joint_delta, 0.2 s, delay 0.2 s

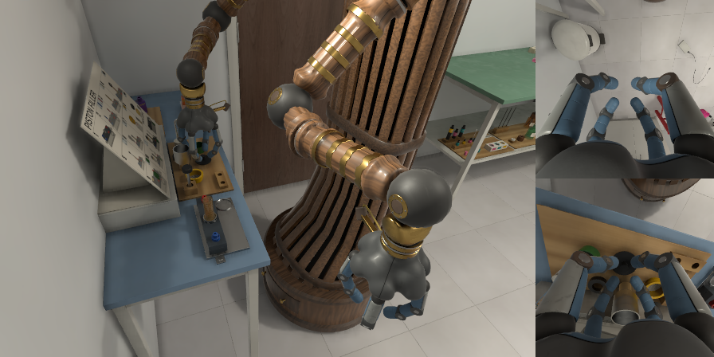R joints 67 51 -118 115 44 -86 10, 483 -200 852, -1 0 -100, 66 75 0, 38, tips 0 -29 178, 29 0 179, 0 29 179, -29 0 178. L joints -27 42 99 115 -43 -103 -56, 416 545 925, -2 -2 -100, -86 -50 2, 40, tips 0 30 179, 30 0 179, 0 -30 179, -30 0 179. Torso joints 511. Base. Camera 775 732 1514, -40 -66 -63, -86 51 2

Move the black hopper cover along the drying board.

R502494490486490514496501t500499500i500500500m500501500r499500500 L500500500500500500500501t500500500i500500500m500500500r500500500 B500500500
